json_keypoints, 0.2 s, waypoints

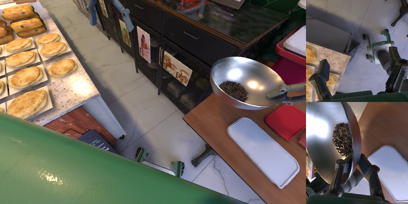R 430 -282 918, 15 59 -79, -19 -77 -61, 3. L 456 277 1038, 0 0 -100, 0 -100 0, 116. Base. Head 18 57. Camera 109 20 1220, 51 17 -84, 31 -95 0
{"right": {"points": [412.0, -352.6, 1013.0, 432.0, -272.6, 925.0, 427.5, -290.6, 910.7]}, "left": {"points": [456.1, 276.3, 1157.7, 455.9, 208.5, 1037.6, 455.9, 344.5, 1037.8]}, "base": [0.0, 0.0, 0.000], "head": [0.316, 1.001]}

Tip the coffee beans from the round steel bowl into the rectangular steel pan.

{"right": {"points": [416.6, -304.4, 1023.3, 429.6, -222.9, 935.5, 427.2, -238.4, 923.1]}, "left": {"points": [455.8, 276.7, 1157.6, 455.7, 208.6, 1037.7, 455.7, 344.6, 1037.6]}}
